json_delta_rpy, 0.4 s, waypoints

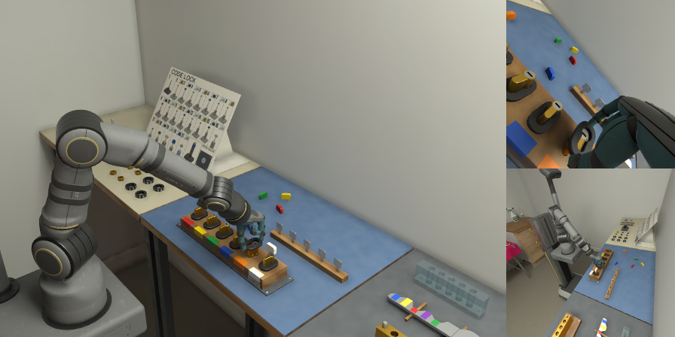R 467 -126 77, 2 -2 -100, 100 2 2, 30, tips 12 11 104, 12 70 105, 5 38 52. Base. Camera -201 -900 823, 58 67 -47, 76 -65 1

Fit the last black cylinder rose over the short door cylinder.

{"arm": {"position": {"x": 0.9, "y": 0.3, "z": -2.4}, "grip": 0.19, "thumb": {"thumb_x": 0.5, "thumb_y": 14.0, "thumb_z": -2.0}, "index": {"index_x": 1.2, "index_y": -14.7, "index_z": -1.1}, "middle": {"middle_x": 0.0, "middle_y": 0.0, "middle_z": -0.1}}, "base": {"forward": 0.1, "left": 0.0, "turn_left": 0.0}}
